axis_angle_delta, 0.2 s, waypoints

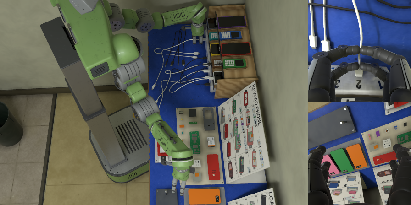R 98 -601 1007, 0 0 -100, 70 71 0, 126, tips 18 -74 147, 18 74 147, -18 74 147, -18 -74 147. L 608 111 830, 1 0 -100, 44 90 0, 0, tips 18 6 130, 18 -6 130, -18 -8 131, -18 8 130. Base. Camera -124 -968 2527, 17 44 -88, 88 -46 -6

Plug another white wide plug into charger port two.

right position: 0.0 0.0 0.0; index: 0.0 0.0 0.0; middle: 0.0 0.0 0.0; ring: 0.0 0.0 0.0
left position: -0.1 0.0 0.0; rotation: 0.23 0.85 0.47 0.1; thumb: 0.0 0.4 -0.1; index: 0.0 -0.2 -0.2; middle: 0.0 -0.1 -0.2; ring: 0.0 0.1 -0.2
base: 0.0 0.0 0.0
